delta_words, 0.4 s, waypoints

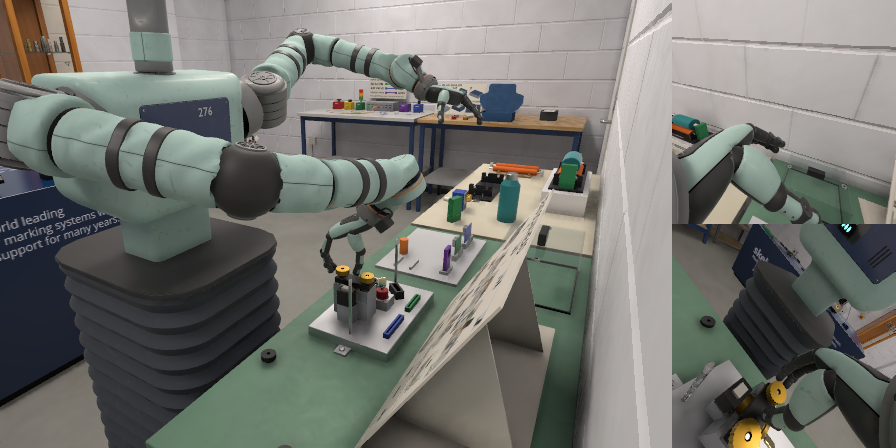R 8 362 715, 0 100 0, -92 0 40, 35, tips 12 16 105, 20 63 105, 5 63 105. L 288 129 1009, 12 64 -76, -99 0 -15, 81, tips 13 9 104, 18 -86 105, 4 -88 105. Base. Camera 469, -1 36 93, 100 2 0

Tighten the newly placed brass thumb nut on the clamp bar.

R left 1 away 2 ccw 47 close 1t500500500i500501500m500500500 L right 0 tipaway 0t500500500i500498500m500500500 B500500500
